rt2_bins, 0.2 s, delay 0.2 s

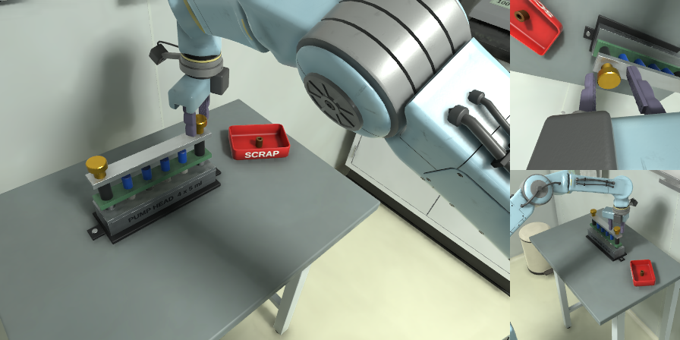R 735 36 150, 0 0 -100, -51 86 0, 42. Camera 297 335 527, 50 -52 -69, -65 -75 8

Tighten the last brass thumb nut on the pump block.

0 130 133 128 128 128 208 108
